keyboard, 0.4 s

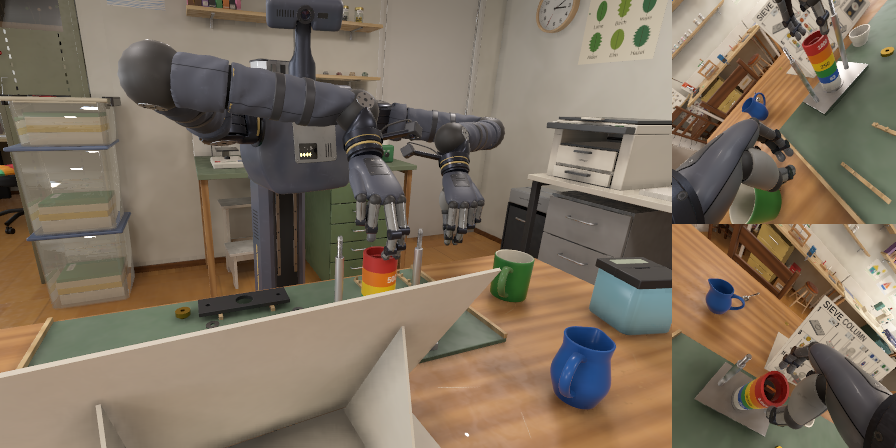R 77 214 570, -3 100 0, 32 1 -95, 58, tips 15 10 124, 24 83 125, 6 84 125, -10 40 65, -21 39 59. L 249 271 764, 0 100 0, -4 0 100, 11, tips 15 -34 124, 24 -60 126, 6 -60 126, -10 -40 66, -21 -39 59. Base. Camera 411, 1 31 95, 100 -2 0

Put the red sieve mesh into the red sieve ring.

R> a46 r39 s4 q10 x37 thumb 0 13 0 index 0 -14 0 middle 0 -15 0
